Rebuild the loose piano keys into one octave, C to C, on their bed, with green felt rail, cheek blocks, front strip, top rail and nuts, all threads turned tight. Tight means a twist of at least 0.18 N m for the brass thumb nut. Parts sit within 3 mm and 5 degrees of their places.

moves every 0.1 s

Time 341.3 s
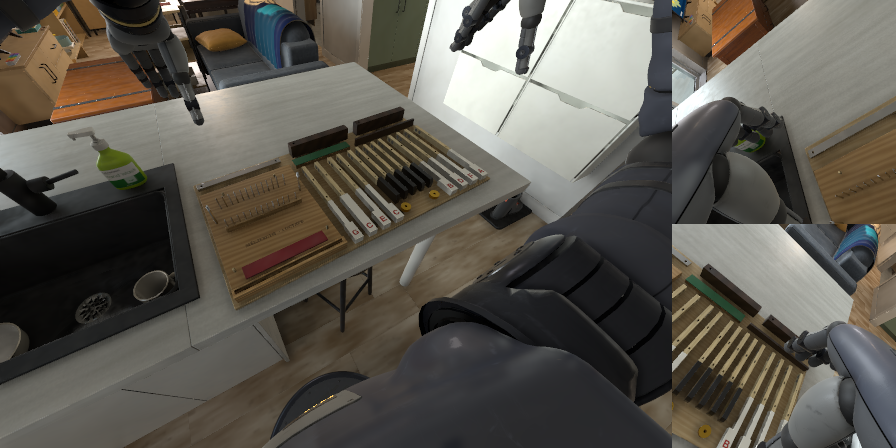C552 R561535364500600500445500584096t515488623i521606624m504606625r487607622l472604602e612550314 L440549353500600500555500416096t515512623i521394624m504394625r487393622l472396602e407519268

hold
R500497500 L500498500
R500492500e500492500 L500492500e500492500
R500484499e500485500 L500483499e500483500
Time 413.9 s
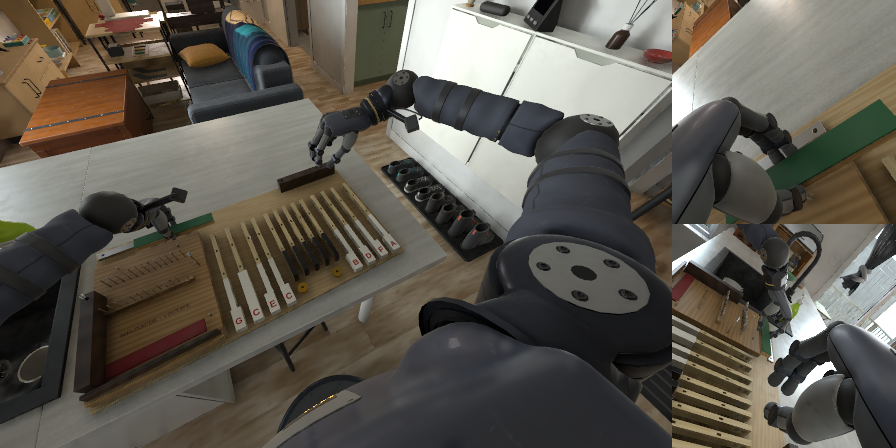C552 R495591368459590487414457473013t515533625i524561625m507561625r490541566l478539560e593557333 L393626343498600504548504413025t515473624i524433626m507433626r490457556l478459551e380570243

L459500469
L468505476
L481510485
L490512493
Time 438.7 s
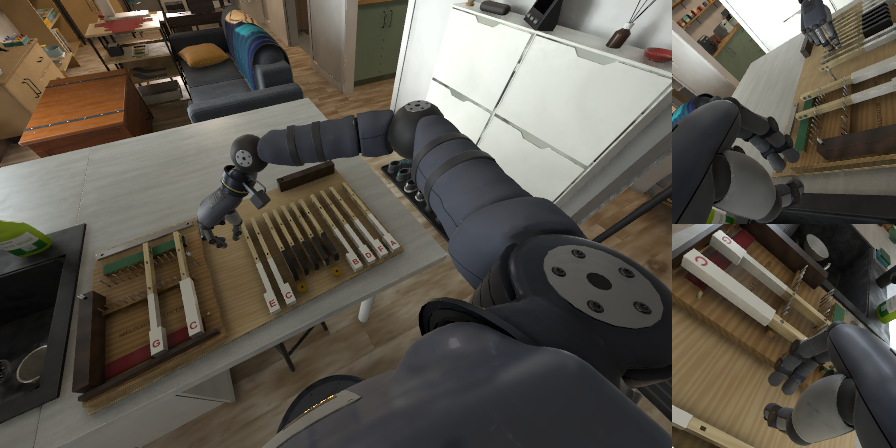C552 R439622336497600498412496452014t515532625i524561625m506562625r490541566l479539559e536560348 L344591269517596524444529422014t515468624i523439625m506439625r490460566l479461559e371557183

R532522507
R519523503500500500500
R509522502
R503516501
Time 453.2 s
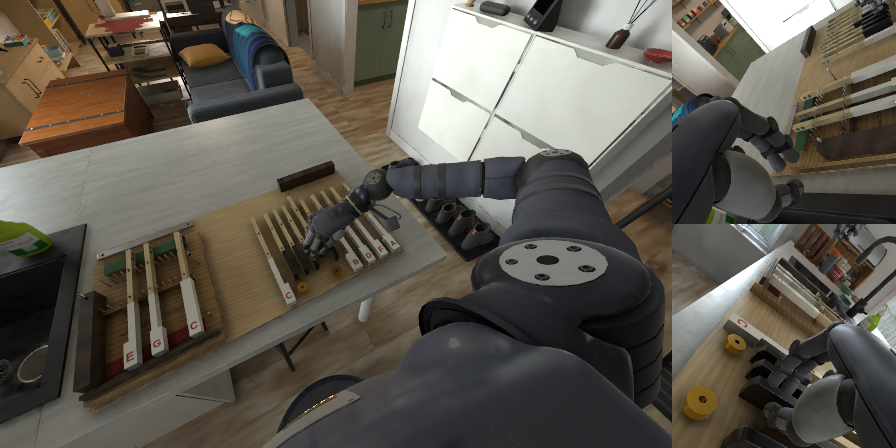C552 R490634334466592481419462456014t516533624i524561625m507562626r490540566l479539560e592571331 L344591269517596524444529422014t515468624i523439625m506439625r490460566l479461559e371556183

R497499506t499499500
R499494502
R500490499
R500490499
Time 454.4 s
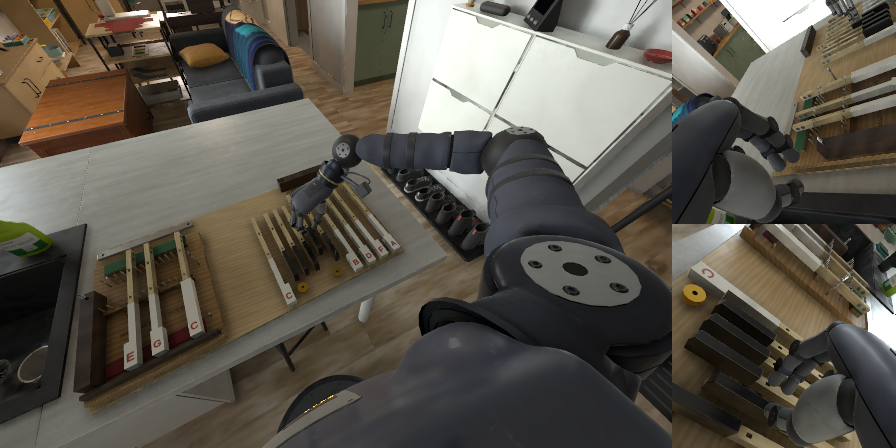C552 R483631351494600497413493452014t515533624i524561625m507562626r490540566l479539560e578567340 L344591269517596524444529422014t515468624i523439625m506439625r490460566l479461559e371556183

R499505505502500497500
R500503501
hold
hold
hold
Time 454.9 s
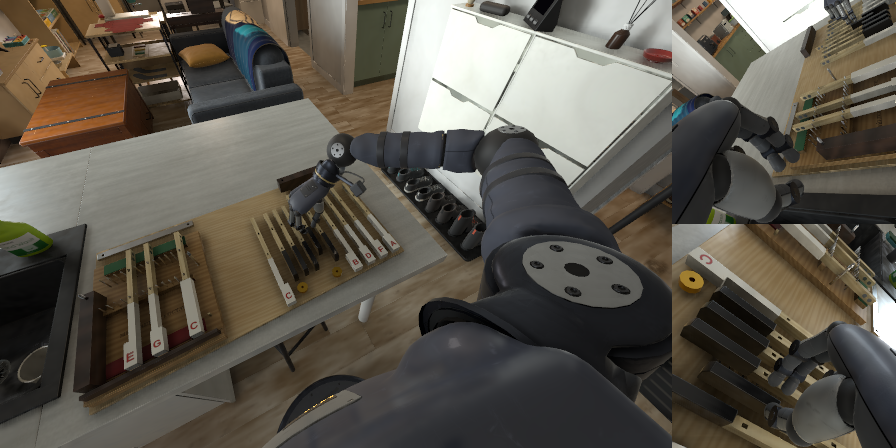C552 R483632353497600498412497452014t515533624i524561625m507562626r490540566l479539560e575567341 L344591269517596524444529422014t515468624i523439625m506439625r490460566l479461559e371556183

R500503500
R500507500500501500500
R500509500
R501508500
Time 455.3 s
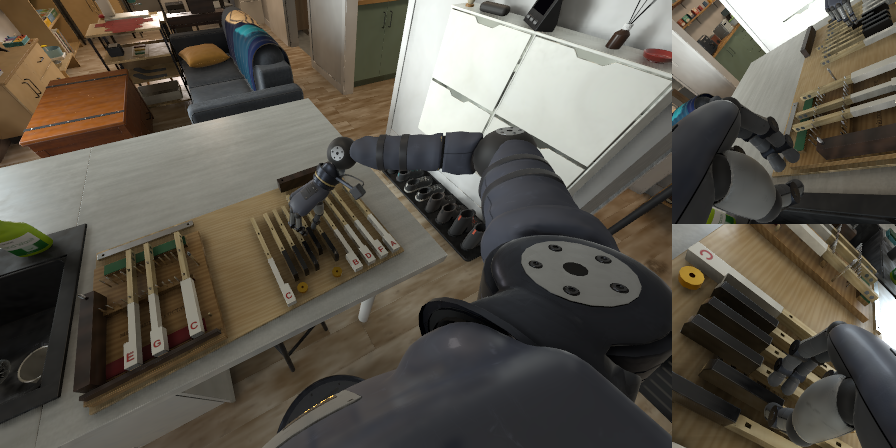C552 R482634353497600498412497453014t515533624i524561625m507562626r490540566l479539560e575568341 L344591269517596524444529422014t515468624i523439625m506439625r490460566l479461559e371556183

R501507500
R500505500
hold
hold
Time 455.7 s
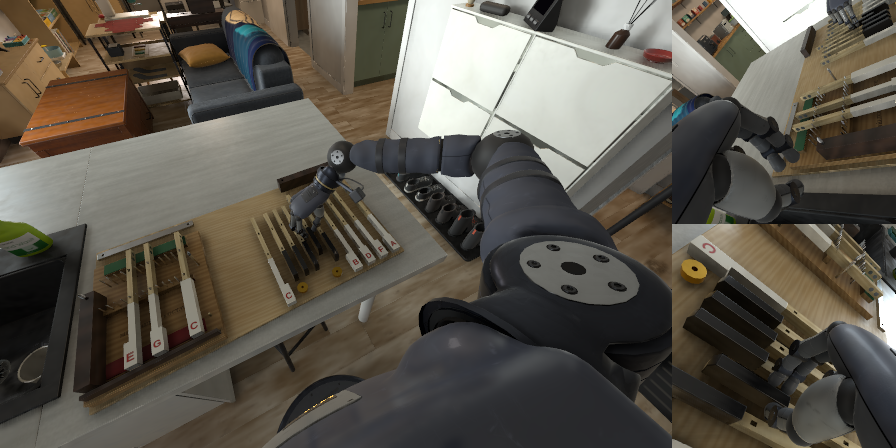C552 R483637353497600498412497453014t515533624i524561625m507562626r490540566l479539560e575569341 L344591269517596524444529422014t515468624i523439625m506439625r490460566l479461559e371556183

Rt500504500i500496500m500495499
Rm500494499
Rt500505500i500495500m500494500
Rt500503499i499499499m500499499
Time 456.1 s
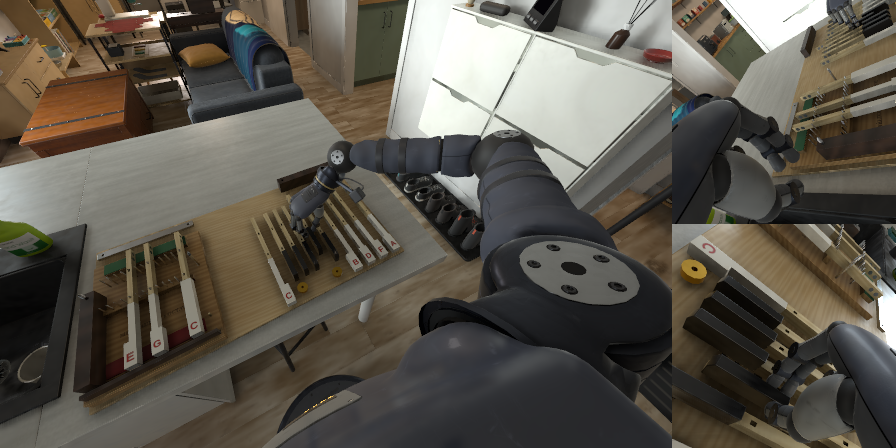C552 R482637353497600498412497453009t515534625i524558626m507558626r490540566l479539560e575569341 L344591269517596524444529422014t515468624i523439625m506439625r490460566l479461559e371556183

Rt501509497i499497499m499497498r500501499l500500498
Rt501514495i498495498m499495497r500500497
Rt502515495i499494498m499493497l501500497
Ri499493498r500500497
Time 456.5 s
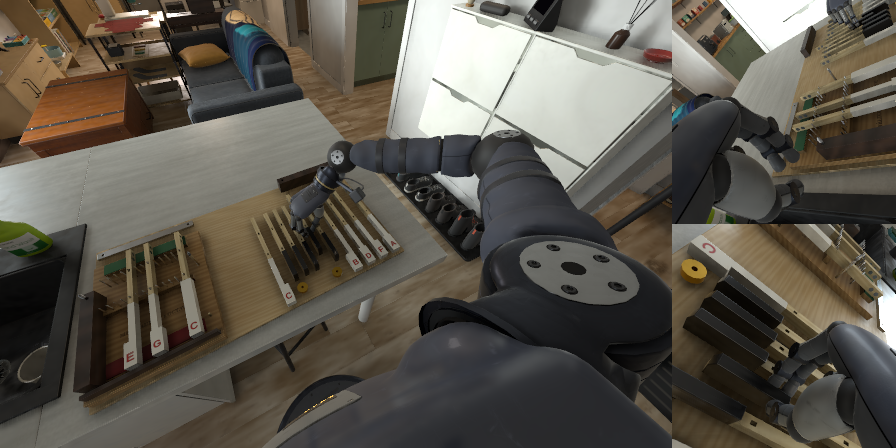C552 R483637353497600498412497453008t515536624i524558625m506558625r490540563l479539558e575569341 L344591269517596524444529422014t515468624i523439625m506439625r490460566l479461559e371556183

Rm500492497r500500497l501501497
Rr500500497
Rr500500497l500500498
Rt501514495r500501497l500500498
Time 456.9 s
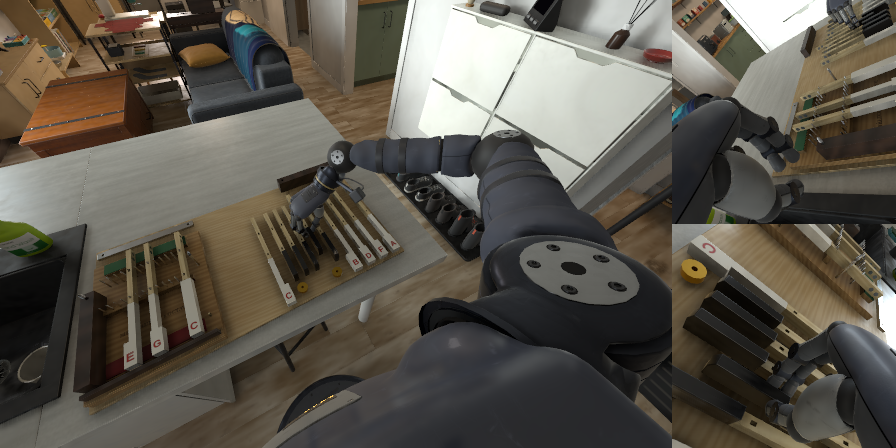C552 R483637353497600498412497453007t515536624i524558625m507558625r490540560l479539554e575569341 L344591269517596524444529422014t515468624i523439625m506439625r490460566l479461559e371556183

R500496499
R500491499r500501498l500501498
R499483499
R496477497
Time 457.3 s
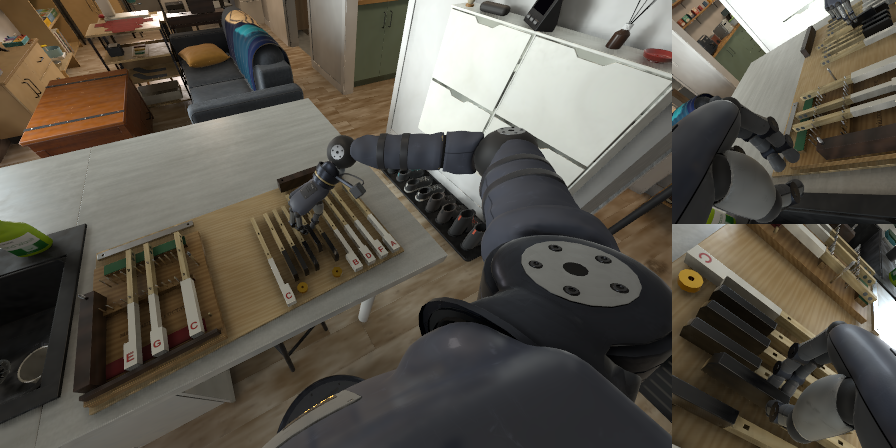C552 R482632352497600498412497453007t515536624i524558625m507558626r490541557l479540552e575567341 L344591269517596524444529422014t515468624i523439625m506439625r490460566l479461559e371556183

R487475492r499501499l500501499e495490504
R476476486e487489507
R464480478501500500500
R455485472r500502499l500501499
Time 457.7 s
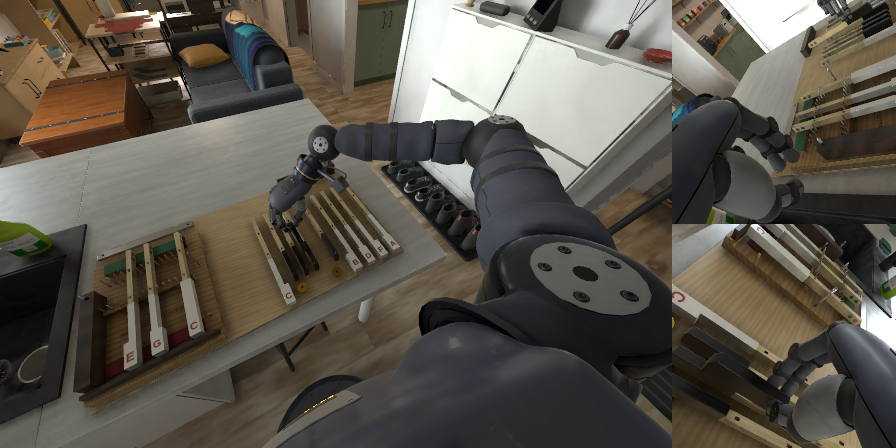C552 R470623345497600499412497453007t515536624i524558625m507558626r490542557l478541551e570564344 L344591269517596524444529422014t515468624i523439625m506439625r490460566l479461559e371556183

R449488468501499501500
R448489467e455497509
R447489467501500501500e451494507
R447490467e449494504
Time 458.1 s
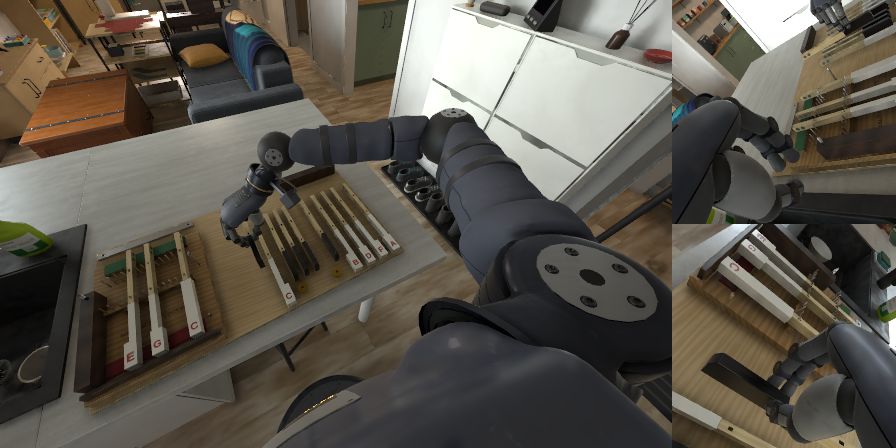C552 R448618331496600500412497452007t515536624i524558625m507558626r490543556l478542551e551563348 L344591269517596524444529422014t515468624i523439625m506439625r490460566l479461559e371556183

R447490467501500501500e447496500
R448490467e446496496
R447489467501500501500e445494492
R448489467e445493488
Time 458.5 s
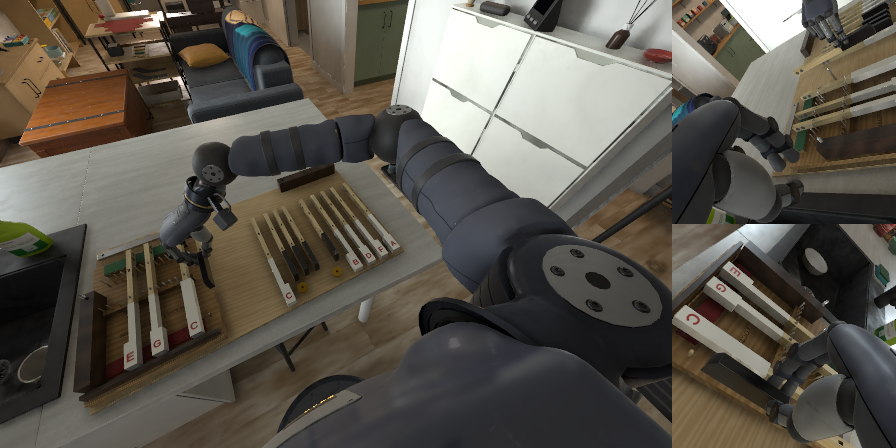C552 R425614317496600501412497452007t515536624i524558625m507558626r490543556l478542551e527560346 L344591269517596524444529422014t515468624i523439625m506439625r490460566l479461559e371556183

R448489466501500502500e446493484
R448491467502500502500e448493480
R453494471
R460499475
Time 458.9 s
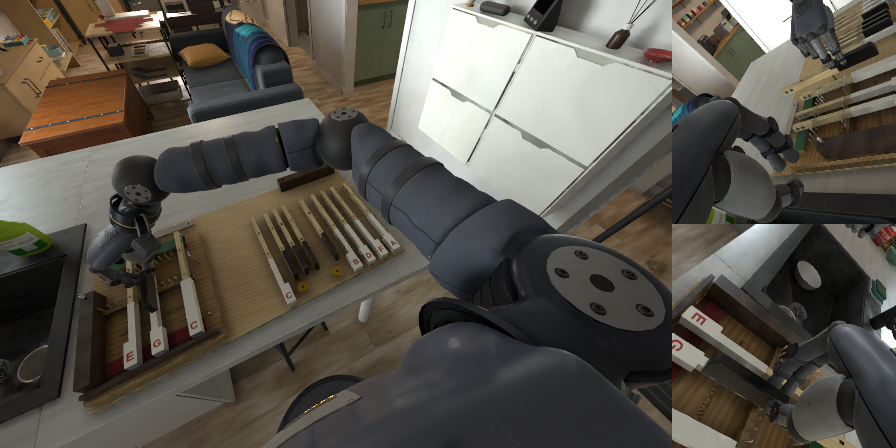C552 R404610305495600502412497452007t515536624i524558625m507558626r490543556l478542551e505558338 L344591269517596524444529422014t515468624i523439625m506439625r490460566l479461559e371556183

R472507482
R483514489
R492519496
R498520500
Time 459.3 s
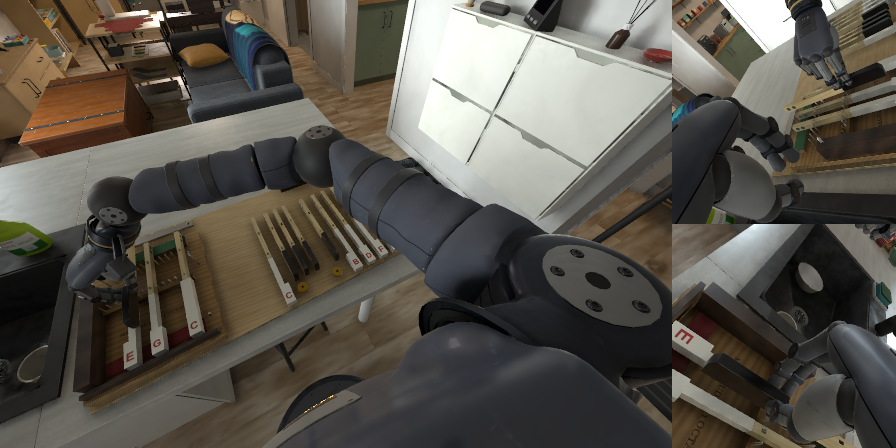C552 R397617300495600502412497452007t515536624i524558625m507558626r490543556l478542551e496561332 L344591269517596524444529422014t515468624i523439625m506439625r490460566l479461559e371556183

R501516501
R501509500
R500504500
hold
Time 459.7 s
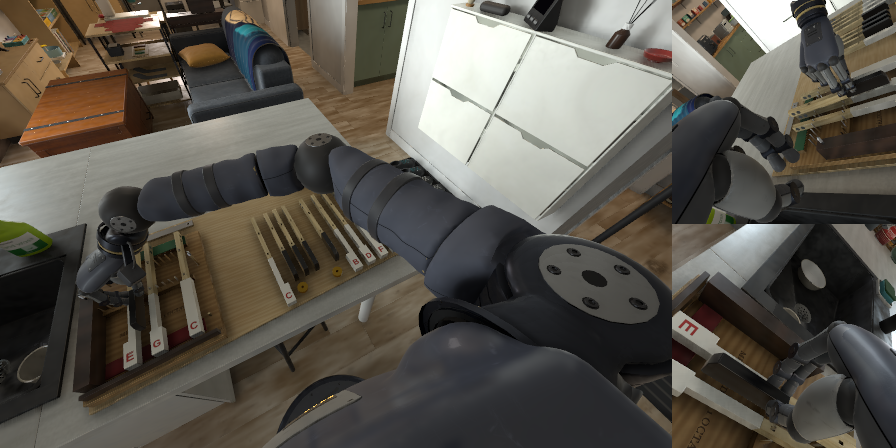C552 R397620300495600503412497452007t515536624i524558625m507558626r490543556l478542551e496564332 L344591269517596524444529422014t515468624i523439625m506439625r490460566l479461559e371556183

hold
Rt501513496m499492496
hold
hold
R501500500500500503500
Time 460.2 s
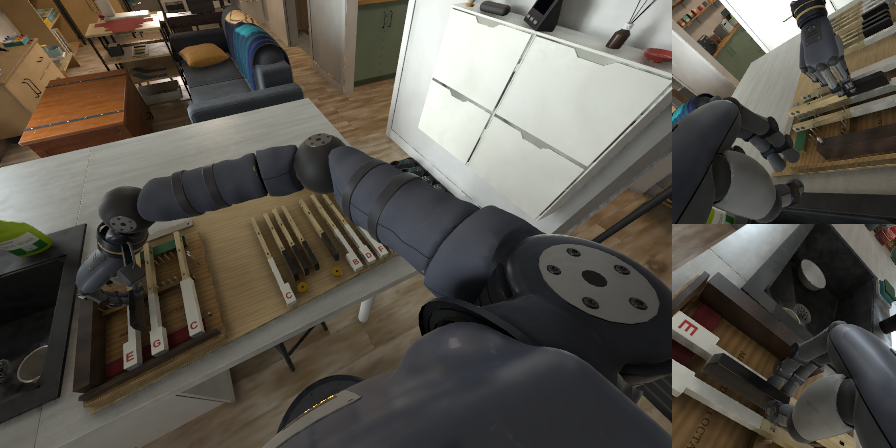C552 R397620300495600503412497452007t515535624i524558625m506558625r490543556l478542551e496564332 L344591269517596524444529422014t515468624i523439625m506439625r490460566l479461559e371556183

R502501501499501505500e507502505
R502503501499501504500
R501504501
R500506500
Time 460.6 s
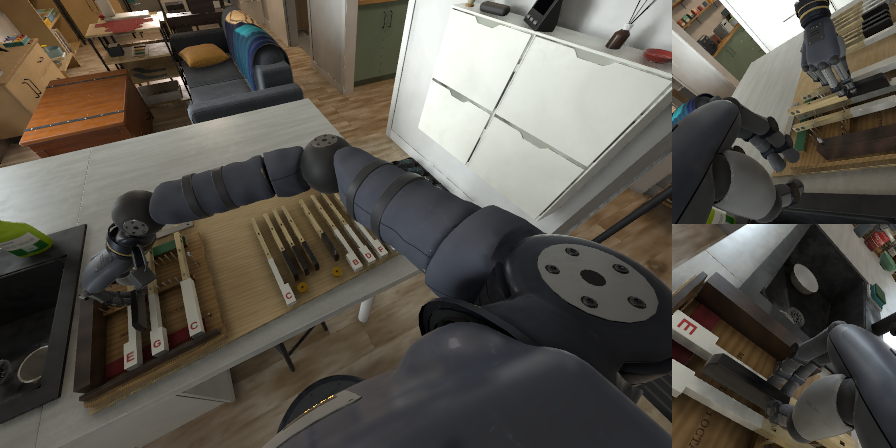C552 R397622300490599502412492453007t515535624i524558625m506558625r490543556l478542551e498566333 L344591269517596524444529422014t515468624i523439625m506439625r490460566l479461559e371556183

R500506500
R500505499
R500503500
R500502500
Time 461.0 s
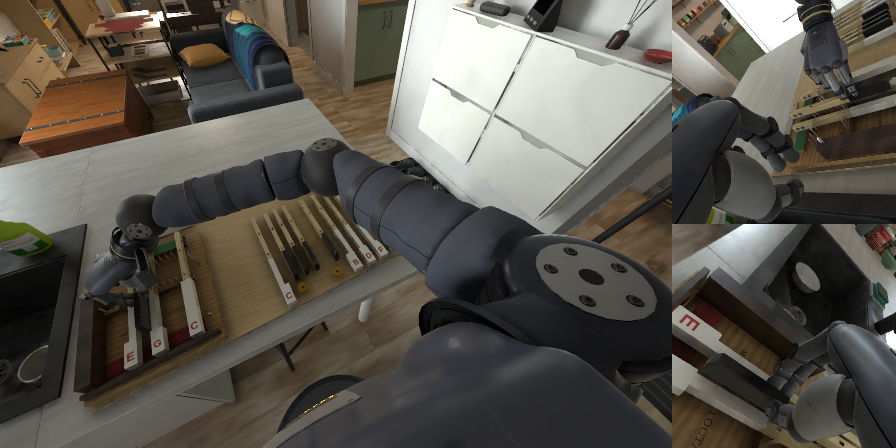C552 R397624301490599502412492453007t515535624i524558625m506558625r490543556l478542551e498567333 L344591269517596524444529422014t515468624i523439625m506439625r490460566l479461559e371556183

hold
hold
hold
R501503500499500500500
R501507500499499499500
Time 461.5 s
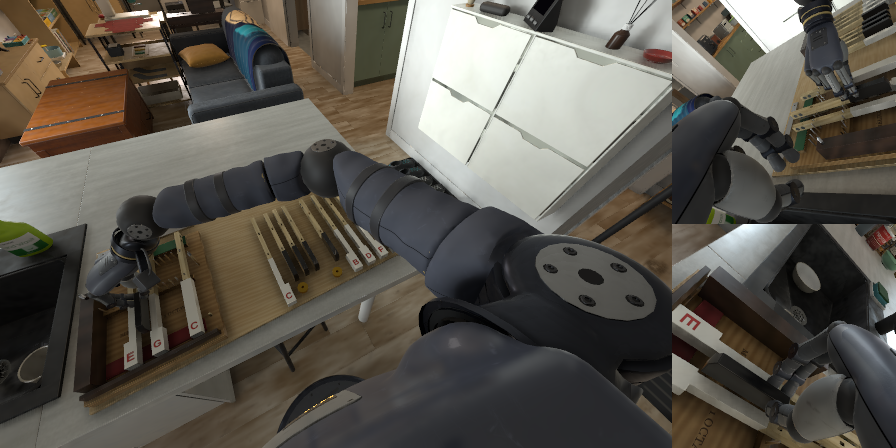C552 R397625300490599501412492453007t515535624i524558625m506558625r490543556l478542551e498568332 L344591269517596524444529422014t515468624i523439625m506439625r490460566l479461559e371556183

R500508501
R500507500
R500506500
R500504500t501510497i499495498m499494497
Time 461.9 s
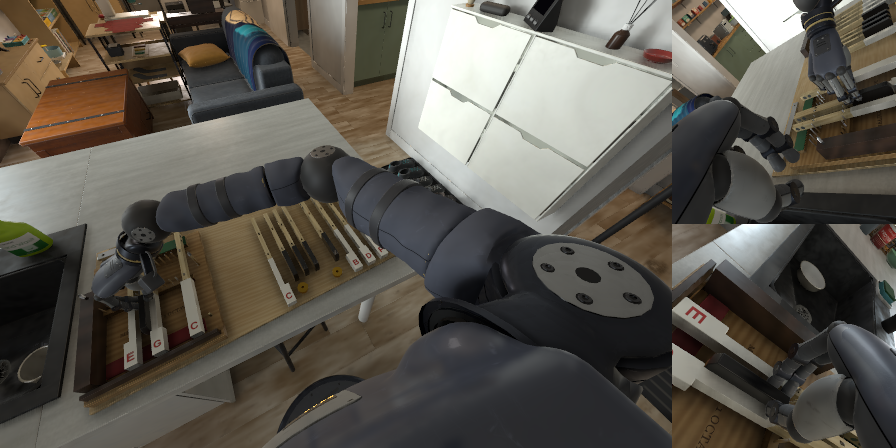C552 R397628300491600501413492452007t515535624i524558625m506558625r490543556l478542551e498570331 L344591269517596524444529422014t515468624i523439625m506439625r490460566l479461559e371556183

Rt500503499i500498499m500498499
Rt500499500i500501500m500501500
Rt500498500i500502500m500502500
Rt500498500i500503500m500502500
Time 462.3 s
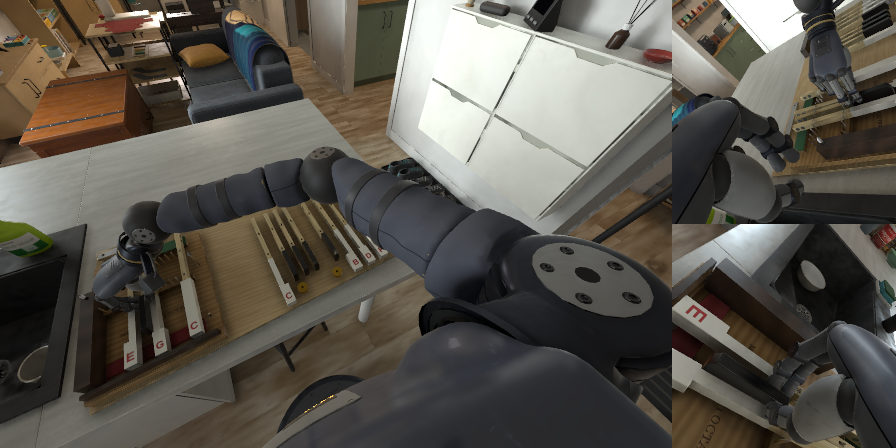C552 R397628300491600501413492452011t515534624i524559625m506559626r490543556l478542551e498570331 L344591269517596524444529422014t515468624i523439625m506439625r490460566l479461559e371556183

hold
Ri500501500m500501500
Rt500499500
hold
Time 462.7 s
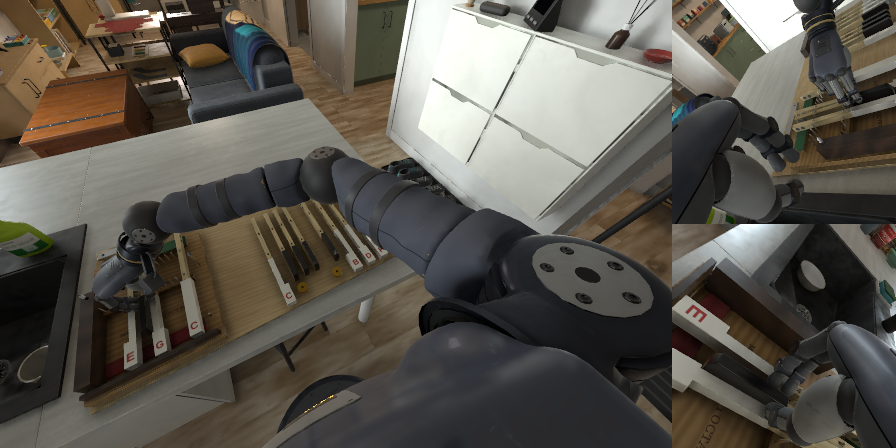C552 R397628300491600501413492452013t515533624i524561625m506561626r490543556l478542551e498570331 L344591269517596524444529422014t515468624i523439625m506439625r490460566l479461559e371556183

hold
R501496500t500499500
R501491500
R503485502r500498502l500499502
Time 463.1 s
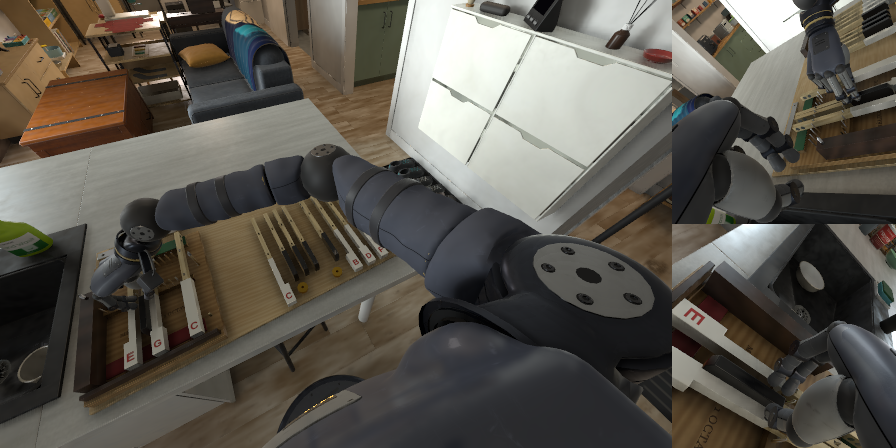C552 R397626301491600501413492452014t515532624i524561625m506561626r490543556l478542551e498569332 L344591269517596524444529422014t515468624i523439625m506439625r490460566l479461559e371556183

R507482505m500501500r500499504l500499503e507487508
R517483512r500497504l501498506e516487514
R527487519499500499500r500499505l501499503e526491518
R538496526r500500504l501498503e537497521
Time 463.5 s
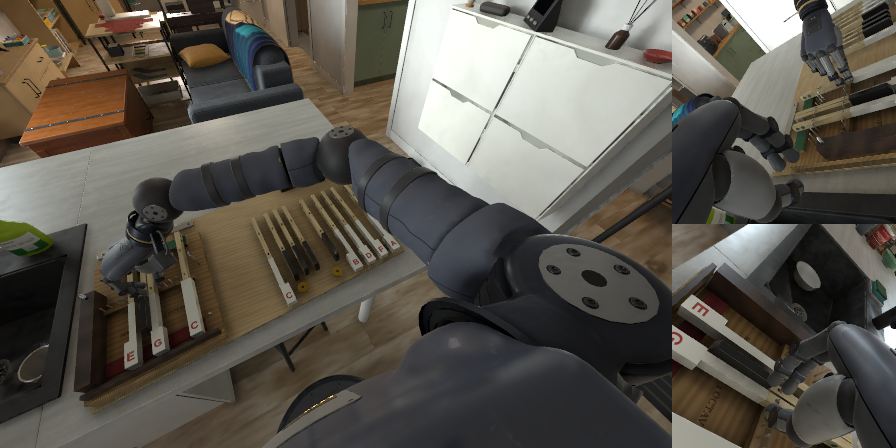C552 R406620307491600500413492452015t515532624i524561625m506562626r490540562l478540556e505565337 L344591269517596524444530422014t515468624i523439625m506439625r490460566l479461559e371556183

R546502532r500500504l501499503
R551506535500500499500r500500502
R552507536499500498500r500500502l500500502
R551509535r500500502e550504511
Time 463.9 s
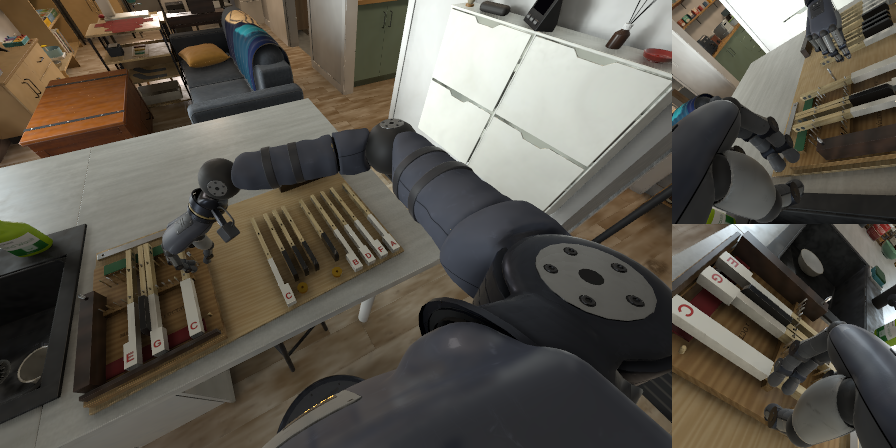C552 R427622321492600500412493452015t515532624i524561625m506562626r490541565l479539559e526566345 L344591269517596524444530422014t515468624i523439625m506439625r490460566l479461559e371556183

R551509535l500500501e550501508
R551508536500500498500
R552508536
R552508536
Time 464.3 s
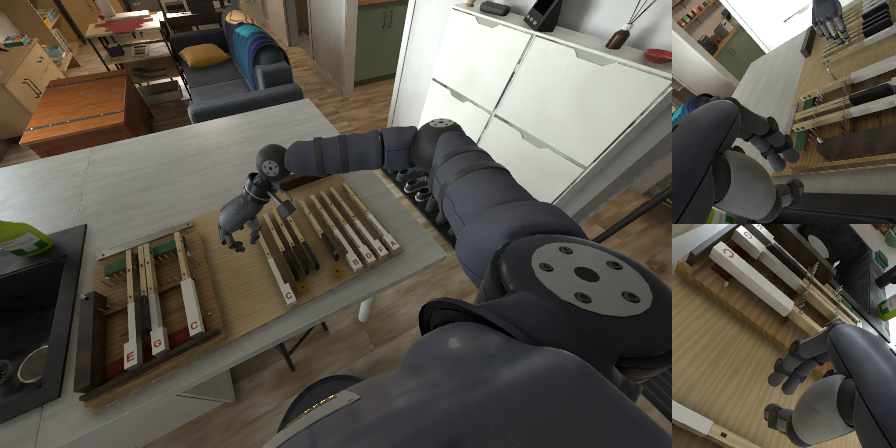C552 R449626336494600500412494452015t515532624i524561625m506562626r490540566l479539560e547567347 L344591269517596524444530422014t515468624i523439625m506439625r490460566l479461559e371556183

R551508536499499498500e543500496
R551508535e540499494
R550508535e536498493
R549509534500500498500
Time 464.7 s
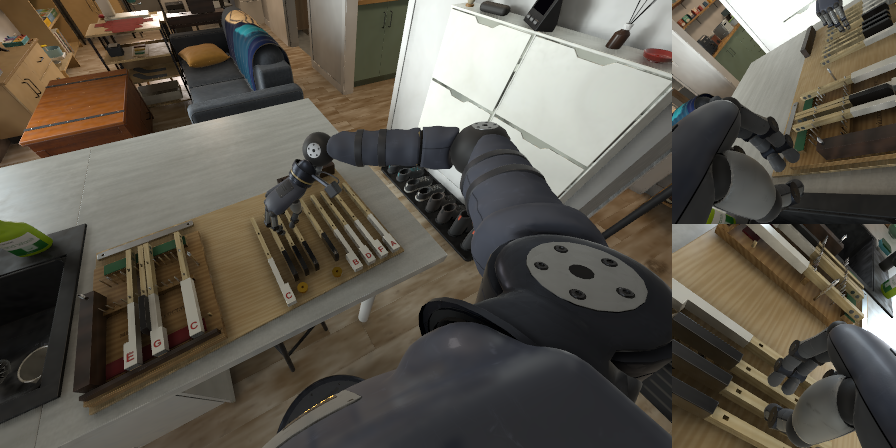C552 R471629351495600499413495452015t515532624i524561625m506562626r490540566l479539560e565567345 L344591269517596524444529422014t515468624i523439625m506439625r490460566l479461559e371556183

R545509532
R536511525
R526511518
R514509510
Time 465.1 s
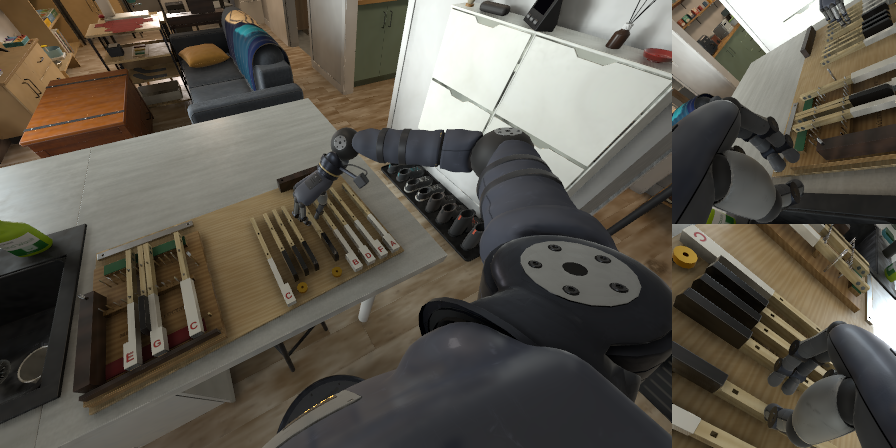C552 R485634361496600499413496452015t515532624i524561625m506562626r490540566l479539560e574568341 L344591269517596524444529422014t515468624i523439625m506439625r490460566l479461559e371556183

R506506504
R501503501
hold
R500500500
hold
R500501500
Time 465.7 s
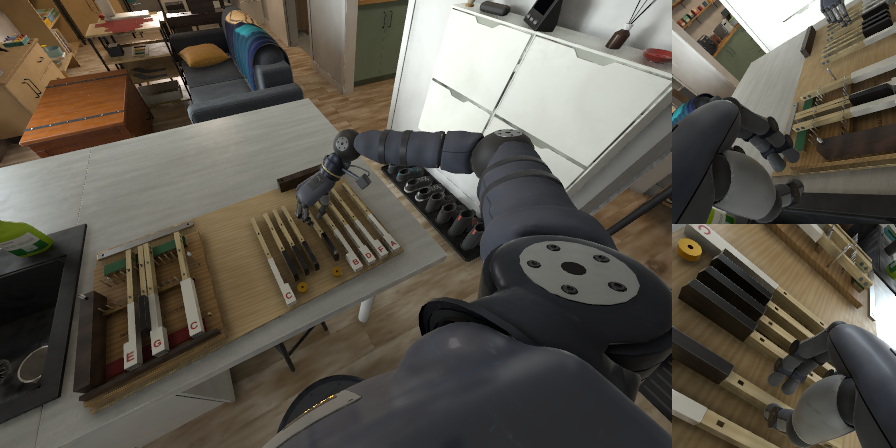C552 R486635361497600499413496452015t515532624i524561625m506562626r490540566l479539560e575568341 L344591269517596524444529422014t515468624i523439625m506439625r490460566l479461559e371556183

R500503500
R500506500
R500508500
R500509500
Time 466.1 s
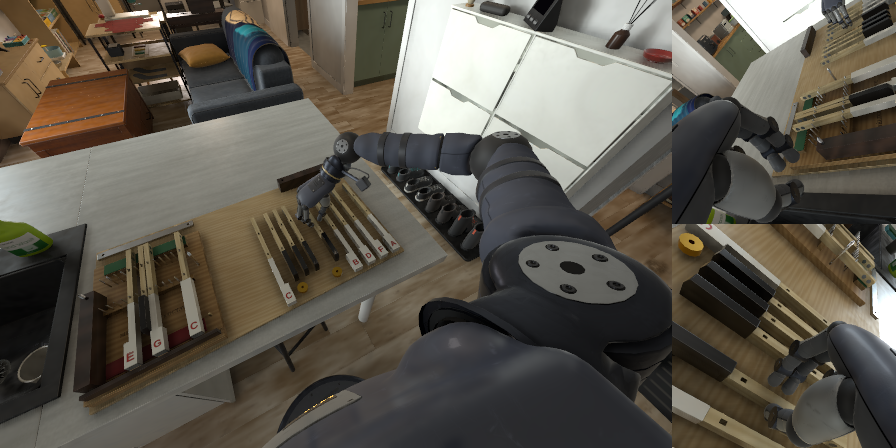C552 R486637362497600499413496452015t515532624i524561625m506562626r490540566l479539560e574570341 L344591269517596524444529422014t515468624i523439625m506439625r490460566l479461559e371556183

R500507500
R500505500
hold
hold
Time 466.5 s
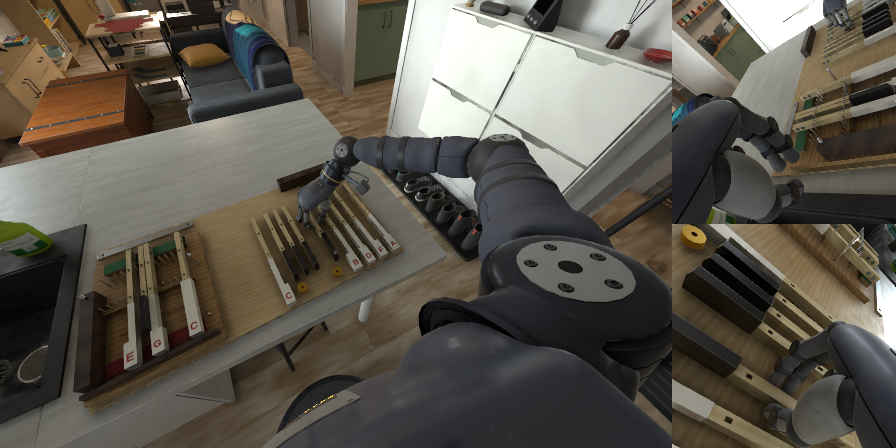C552 R486639362497600499413496452015t515532624i524561625m506562626r490540566l479539560e574571341 L344591269517596524444529422014t515468624i523439625m506439625r490460566l479461559e371556183

Rt500504500i500496500m500495499
Ri500495500m500494499
Rt500504500i500495500m500495500
Rt500501500i499499500m500500499
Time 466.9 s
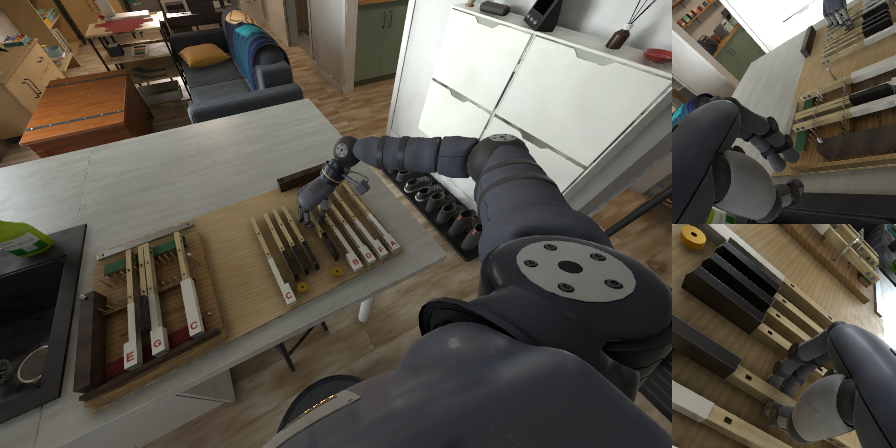C552 R486639362497600499413496452009t515534625i524558626m506558626r490540566l479539560e574571341 L344591269517596524444529422014t515468624i523439625m506439625r490460566l479461559e371556183

Rt501507498i499498499m500498499r500500499l500500499
Rt501512496i498495498m500496498r500500497l501500497
Rt502514495i499493497m499494497
Rr500500497l501501497
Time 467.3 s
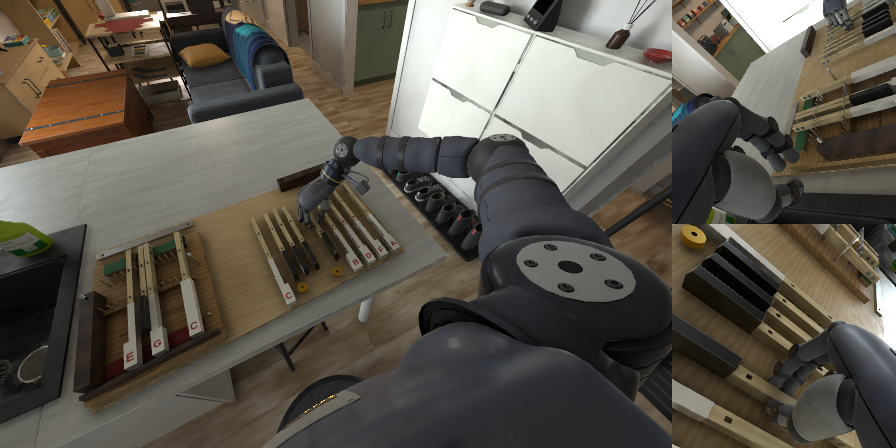C552 R486639362497600499413496452007t515536624i524558625m506558625r490540564l479539557e574571341 L344591269517596524444529422014t515468624i523439625m506439625r490460566l479461559e371556183

Ri499492497m499493497r500500497l501500497
Rr500500497l500500498
Rt501513496i498493498r500500497l500500498
R500499500
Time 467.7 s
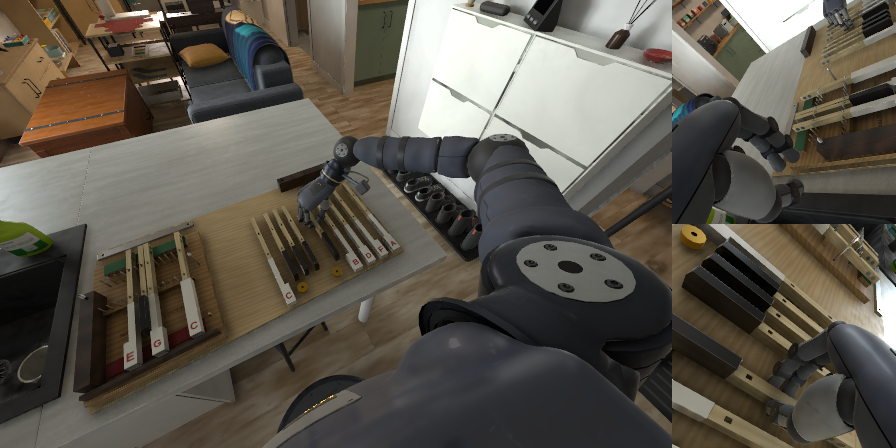C552 R486639362497600499413496452007t515536624i524557625m506557625r490540560l479539554e574571341 L344591269517596524444529422014t515468624i523439625m506439625r490460566l479461559e371556183

R500495500r500501497l500501498
R499490499
R497484498e501490502
R492479496r499501498l500501499
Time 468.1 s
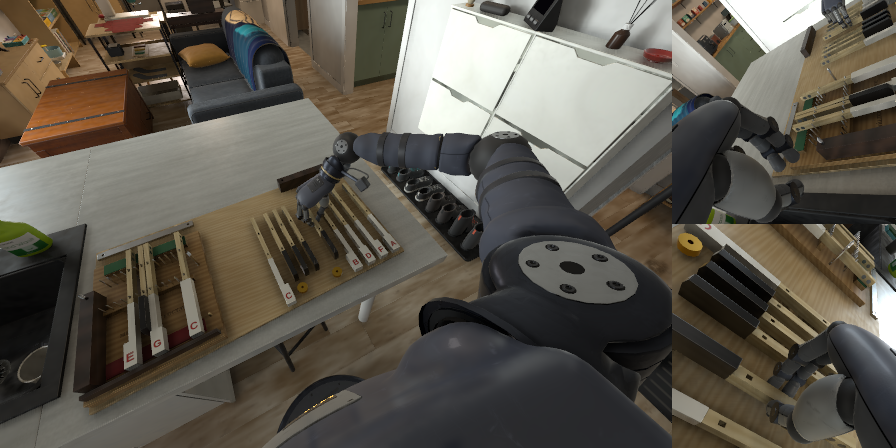C552 R485636361497600499412496452007t514536624i523557625m506557625r490541558l479540552e574569341 L344591269517596524444529422014t515468624i523439625m506439625r490460566l479461559e371556183

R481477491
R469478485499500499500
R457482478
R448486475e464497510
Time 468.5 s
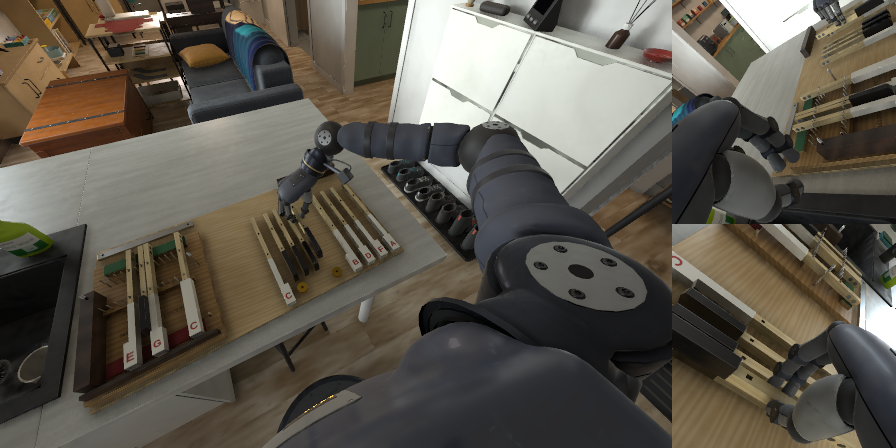C552 R473627355497600498412497452007t514536624i523557625m506557625r490542556l478541551e567566344 L344591269517596524444529422014t515468624i523439625m506439625r490460566l479461559e371556183

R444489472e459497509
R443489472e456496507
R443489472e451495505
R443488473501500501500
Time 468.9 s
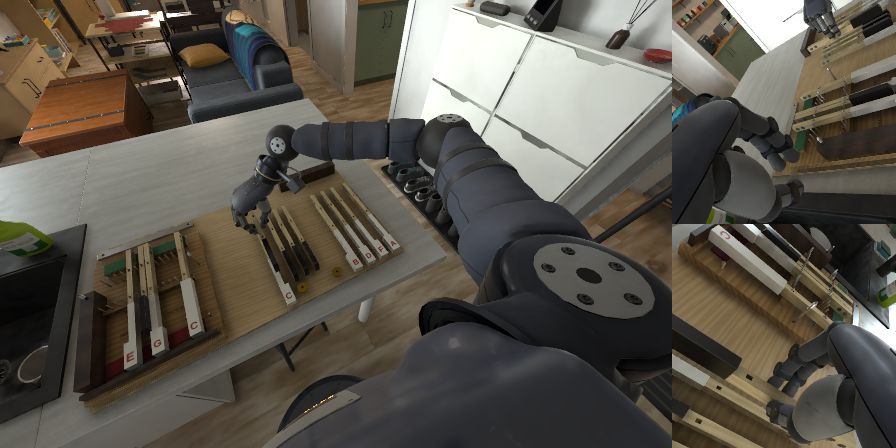C552 R449622344498600498412497452007t514536624i523557625m506557625r490542556l478541551e547564348 L344591269517596524444529422014t515468624i523439625m506439625r490460566l479461559e371556183

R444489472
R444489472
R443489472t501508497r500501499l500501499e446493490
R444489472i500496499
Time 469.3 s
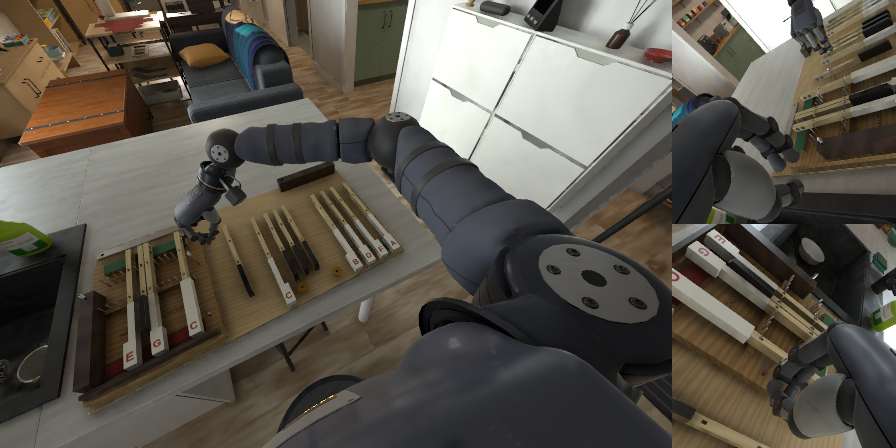C552 R424617332497600498413497452000t515544622i523553624m505553623r490542556l478542551e524563345 L344591269517596524444529422014t515468624i523439625m506439625r490460566l479461559e371556183

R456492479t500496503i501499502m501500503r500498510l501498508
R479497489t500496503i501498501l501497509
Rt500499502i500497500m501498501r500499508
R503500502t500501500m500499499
